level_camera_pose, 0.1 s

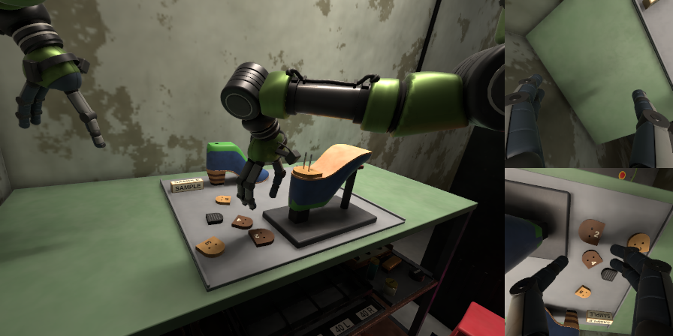R 42 233 486, 0 100 0, -71 0 -70, 61, tips 0 -40 146, 12 39 146, -12 39 146. L -366 115 469, -15 97 20, 98 18 -13, 126, tips 0 75 145, 12 -74 147, -12 -74 147. Base. Camera 342, 3 33 94, 100 -9 0
R510558372500600500429500430061t500500500i500500500m500500500 L408529367485597520598518487126t500500500i500500500m500500500 B500500500

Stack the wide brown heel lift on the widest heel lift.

R511566368500600500412500452061 L409529367485597520598518487126
